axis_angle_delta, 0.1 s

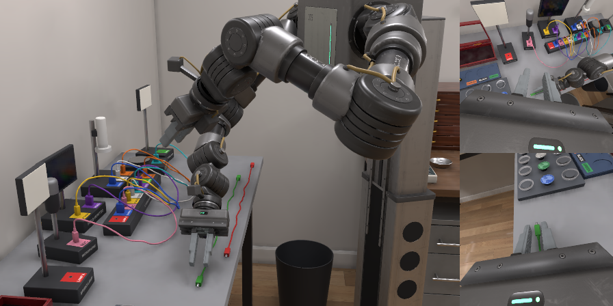R 492 245 48, 26 78 -57, 95 -32 0, 21. L 539 271 342, 45 -54 -71, -77 -64 0, 27. Base. Camera 623 1255 625, -19 -93 -31, -98 20 -2

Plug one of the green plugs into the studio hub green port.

right position: 0.1 1.0 -1.7; rotation: 0.04 0.05 -1.00 1.0
left position: 0.0 0.0 0.0
base: 0.0 0.0 0.0
